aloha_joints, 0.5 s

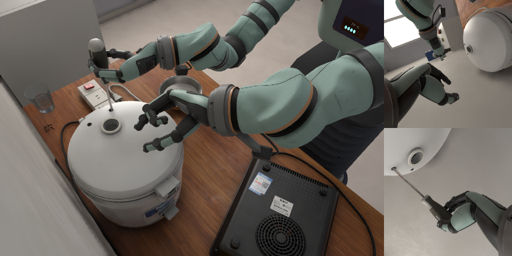R joints 57 12 -7 90 -15 -83 -23, 677 -270 395, 41 -91 -5, 91 41 0, 23, tips 13 21 104, 21 57 105, 5 57 105. L joints 127 24 -138 47 38 37 18, 724 -45 427, 85 -25 -47, 28 96 0, 15, tips 13 -20 104, 13 -59 105, 5 -37 62. Torso joints 242. Camera 833 185 778, -39 -45 -80, -76 65 1
[2.223, 0.410, -2.411, 0.828, 0.662, 0.651, 0.306, 0.19, 0.013, -0.020, 0.104, 0.013, -0.059, 0.105, 0.005, -0.037, 0.062, 0.997, 0.218, -0.119, 1.575, -0.259, -1.446, -0.406, 0.29, 0.013, 0.021, 0.104, 0.021, 0.057, 0.105, 0.005, 0.057, 0.105, 0.242]

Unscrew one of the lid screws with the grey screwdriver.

[2.225, 0.412, -2.410, 0.833, 0.663, 0.649, 0.305, 0.19, 0.013, -0.020, 0.104, 0.012, -0.059, 0.105, 0.005, -0.037, 0.063, 1.158, 0.152, -0.170, 1.259, -0.475, -1.716, -0.031, 0.11, 0.014, 0.039, 0.099, 0.019, 0.048, 0.103, 0.005, 0.049, 0.103, 0.242]
